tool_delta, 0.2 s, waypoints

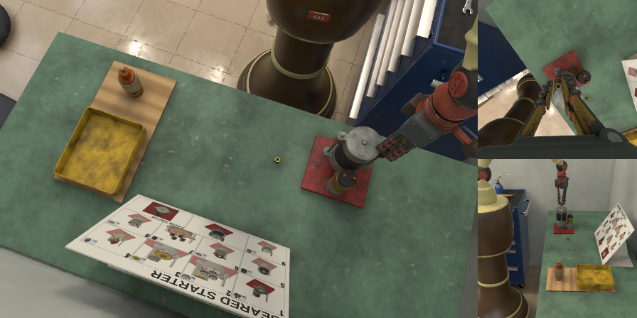R 341 690 231, -1 100 0, -73 -1 -68, 20. Base. Camera 1741, 1 96 28, 100 -1 0

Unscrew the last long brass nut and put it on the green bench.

R500500500500500500480 B500500500
